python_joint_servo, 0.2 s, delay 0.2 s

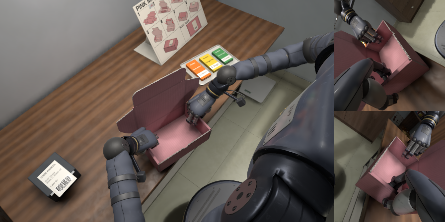R joints 18 48 -56 112 57 -43 -32, 373 -111 825, 10 4 -99, 24 97 7, 9, tips 16 37 124, 23 59 124, 6 62 124, -10 41 60, -21 40 57. L joints 19 33 -37 98 69 -68 -80, 448 114 840, 27 -7 -96, 25 97 0, 33, tips 15 -23 124, 24 -71 125, 6 -71 125, -10 -40 66, -21 -39 60. Torso joints 789. Base. Camera 136 355 1648, 36 -43 -83, -78 -63 -2
right.servo_j([0.307, 0.844, -0.973, 1.961, 0.995, -0.748, -0.559])
right.gripper.move(0.009)
right.move_thumb(0.016, 0.037, 0.124)
right.move_index(0.023, 0.059, 0.124)
right.move_middle(0.006, 0.062, 0.124)
right.move_ring(-0.010, 0.041, 0.060)
right.move_little(-0.021, 0.040, 0.057)
left.servo_j([0.330, 0.578, -0.647, 1.716, 1.202, -1.187, -1.389])
left.gripper.move(0.033)
left.move_thumb(0.015, -0.023, 0.124)
left.move_index(0.024, -0.071, 0.125)
left.move_middle(0.006, -0.071, 0.125)
left.move_ring(-0.010, -0.040, 0.066)
left.move_little(-0.021, -0.039, 0.060)
torso.move(0.789)
base.move(0.000, 0.000, 0.000)

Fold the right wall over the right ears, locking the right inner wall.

right.servo_j([0.306, 0.828, -0.990, 1.904, 1.024, -0.731, -0.598])
right.gripper.move(0.000)
right.move_thumb(0.016, 0.046, 0.121)
right.move_index(0.023, 0.058, 0.124)
right.move_middle(0.006, 0.060, 0.124)
right.move_ring(-0.010, 0.043, 0.056)
right.move_little(-0.021, 0.040, 0.053)
left.servo_j([0.337, 0.573, -0.648, 1.708, 1.203, -1.191, -1.389])
left.move_thumb(0.015, -0.022, 0.124)
left.move_ring(-0.010, -0.040, 0.067)
torso.move(0.788)
